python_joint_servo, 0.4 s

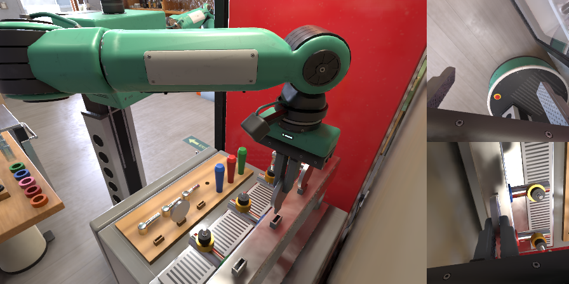R joints 105 35 -104 62 -76 91 -51, 744 -324 1148, -1 0 -100, -97 25 1, 7. L joints 39 100 -92 130 -123 46 -109, 246 481 832, 1 -1 -100, 48 -88 1, 110. Torso joints 702. Base. Camera 780 -648 1431, -39 74 -55, 88 47 -1
right.servo_j([1.838, 0.614, -1.822, 1.075, -1.329, 1.594, -0.885])
right.gripper.move(0.007)
left.servo_j([0.689, 1.754, -1.598, 2.269, -2.140, 0.805, -1.895])
left.gripper.move(0.110)
torso.move(0.702)
base.move(0.000, 0.000, 0.000)

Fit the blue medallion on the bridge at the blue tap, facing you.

right.servo_j([1.818, 0.618, -1.825, 1.084, -1.342, 1.568, -0.881])
right.gripper.move(0.000)
